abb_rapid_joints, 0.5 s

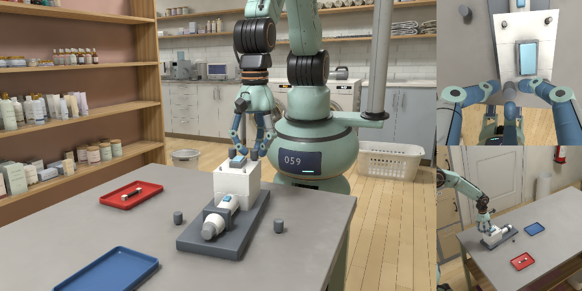R joints 1 17 113 0 41 115, 422 -6 935, 0 0 -100, -43 -90 0, 30, tips 0 -23 146, 21 11 146, -19 13 146. Torso joints 256. Base. Camera 1120 284 1145, -84 -47 -26, -48 88 -3
MoveAbsJ [0.7,16.7,113.2,0.2,41.0,114.7], vmax, fine, tool0;
g_MoveTo 30.4;
Set_thumb [0.0,-23.5,146.1];
Set_index [20.6,10.7,146.1];
Set_middle [-19.1,12.5,146.0];
Set_torso [256.0];
Set_base [0.0,0.0,0.0];

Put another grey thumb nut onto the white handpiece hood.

MoveAbsJ [-0.3,14.4,109.5,0.1,47.1,101.8], vmax, fine, tool0;
g_MoveTo 31.7;
Set_thumb [0.0,-23.5,146.8];
Set_index [20.5,11.6,146.4];
Set_middle [-20.4,13.0,146.3];
Set_base [0.0,-0.2,0.0];
